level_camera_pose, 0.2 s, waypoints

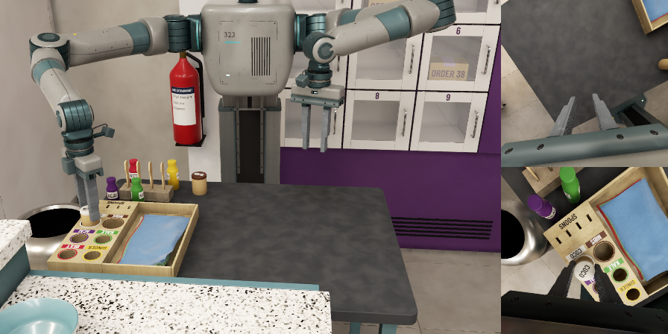R -415 661 1187, 0 100 0, 65 0 -76, 44. L 168 532 1311, -1 100 -1, -90 0 44, 38. Base. Camera 731, 0 41 91, 100 1 0
R396665547500600500565500424044 L542633578499600499410500544038 B500500500

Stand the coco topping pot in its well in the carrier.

R396667547500600500565500424042
